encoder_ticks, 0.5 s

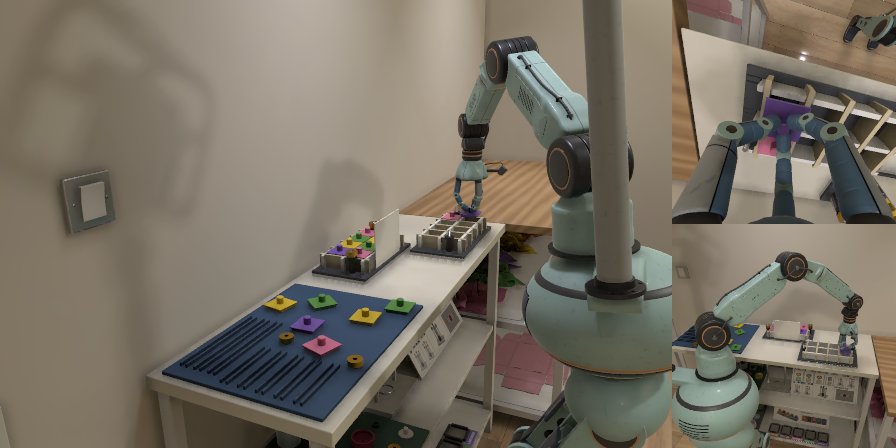R joints 55 49 75 7 52 -133, 336 -504 93, 0 -1 -100, 28 96 -1, 10, tips 0 -13 146, 11 6 146, -12 6 146. Torso joints 286. Base. Camera -110 1157 537, 47 -84 -28, -88 -48 -4
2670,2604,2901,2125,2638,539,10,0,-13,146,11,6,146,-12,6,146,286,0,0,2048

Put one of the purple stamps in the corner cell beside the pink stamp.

2667,2619,2896,2118,2630,542,0,0,0,138,-7,-5,135,5,-3,134,286,0,0,2048
